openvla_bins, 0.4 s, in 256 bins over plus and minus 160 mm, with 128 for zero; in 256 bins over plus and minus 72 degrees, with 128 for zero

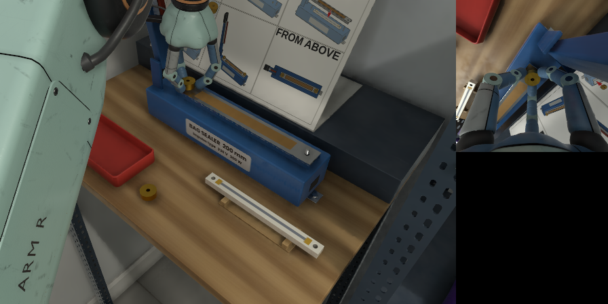R -75 -132 730, -10 68 73, 54 -58 61, 24, tips 0 -19 147, 17 10 147, -19 11 147. Base. Camera 517, 4 -72 -70

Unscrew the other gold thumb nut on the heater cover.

128 128 128 128 127 127 12 128 137 124 117 121 122 140 121 122 128 128 128
